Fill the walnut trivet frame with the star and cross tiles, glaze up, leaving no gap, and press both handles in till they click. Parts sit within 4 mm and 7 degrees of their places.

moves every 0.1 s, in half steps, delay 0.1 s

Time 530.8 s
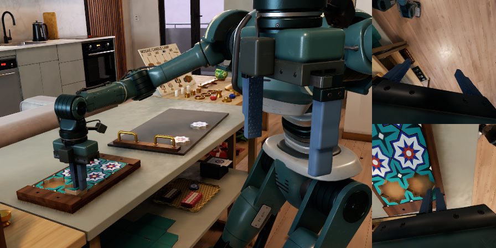C516 R428611473501600500590499456009e463556540 L525537344500600500536500407110e597498360

R500510500
R502510499
R502510499
R501508497
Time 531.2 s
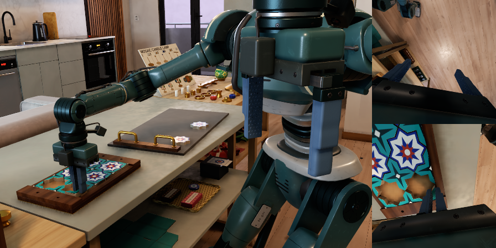C516 R428613473501600500590499456009e463557540 L525537344500600500536500407110e597498360

R501506497
R501504497
R500504500
hold
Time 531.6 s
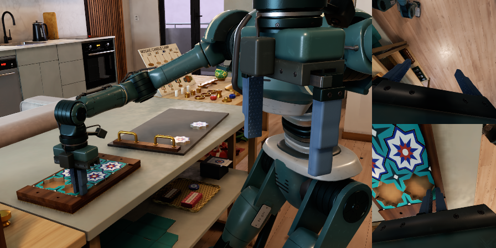C516 R428614473501600500590499456009e463557539 L525537344500600500536500407110e597498360

R499502498
hold
hold
R500500500
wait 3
R500500500500500500508
hold
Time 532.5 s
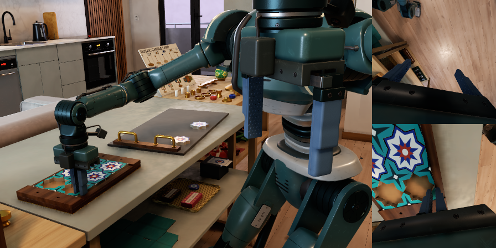C516 R428614473501600500590499456009e463557539 L525537344500600500536500407110e597498360

hold
hold
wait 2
R500486500
R502474503500500500540
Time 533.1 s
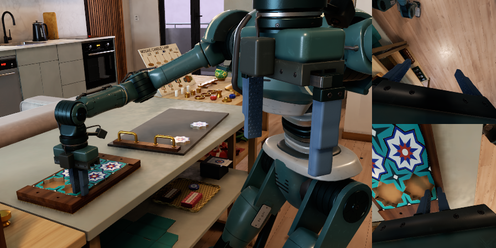C516 R428614473501600500590499456017e463557540 L525537344500600500536500407110e597498360

R513470523500500500540
R524474547500500500540
R537478574500500500540
R549482592500500500540
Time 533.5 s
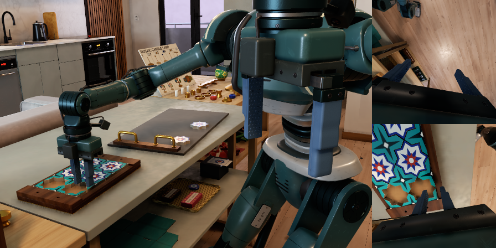C516 R432607480500600499590500456040e464556551 L525537344500600500536500407110e597498360

R557484604500500500535
R559486612
R560488613501500497500
R560490613
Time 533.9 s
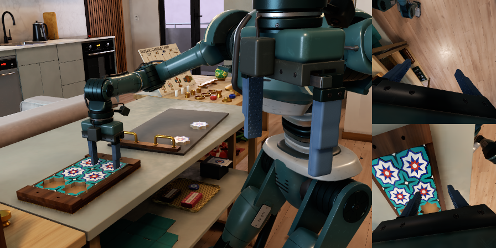C516 R443604503499600499590500456076e473552576 L525537344500600500536500407110e597498360

R560492613
R561492615
R563492614
R562494612502498499500
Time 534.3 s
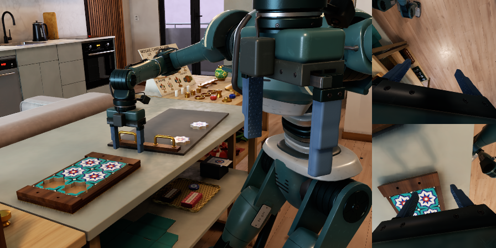C516 R456602528500600499590500456079e490538599 L525537344500600500536500407110e597498360

R560496613
R562496612
R562496612e601378529
R562498612e599388512
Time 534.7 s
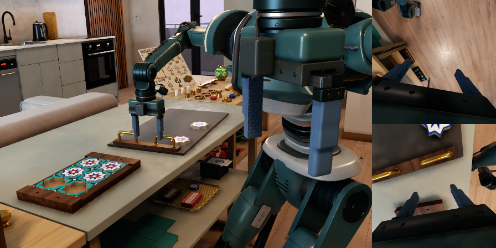C516 R470601552500600500590500457079e511513610 L525537344500600500536500407110e597498360

R562498612e593396496
R565500613e586408484
R565502613e577424478
R564502611e566440476
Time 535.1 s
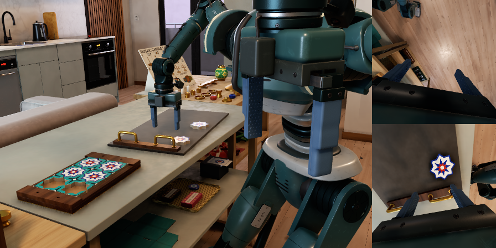C516 R483601576500600500590500457079e530493607 L525537344500600500536500407110e597498360

R565504610500498500500e558456479
R565506610e551472483
R564510609e547488488
R563512602e544504495
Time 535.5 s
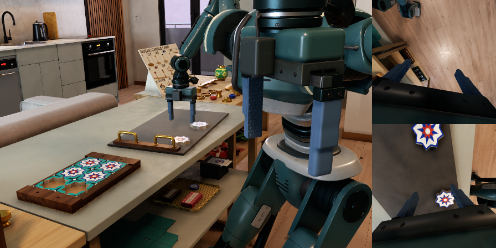C516 R497603601500600499590500457079e542486604 L525537344500600500536500407110e597498360

R557514590e543514500
R550516575
R537520557
R525522541
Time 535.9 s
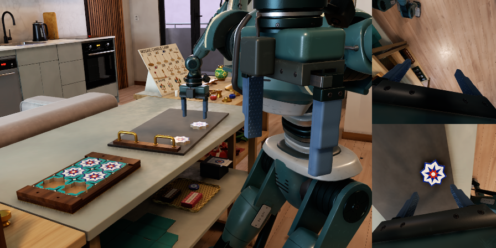C516 R508606619500600499590500457079e550490604 L525537344500600500536500407110e597498360

R512524521
R504522507
R500512500
R500504500
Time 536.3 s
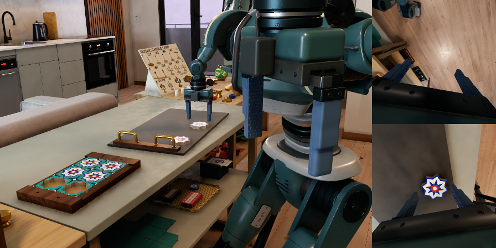C516 R511611623500600499590500457079e549493606 L525537344500600500536500407110e597498360

hold
hold
hold
R501508497
R502518496502500499500
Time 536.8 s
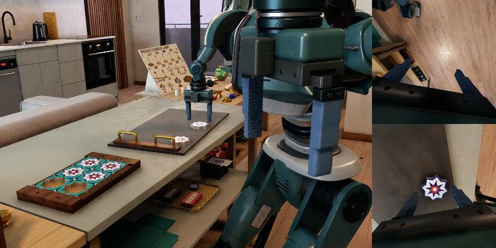C516 R511611623500600500590500457079e549494606 L525537344500600500536500407110e597498360

R502524499
R501522502
R500514500
hold
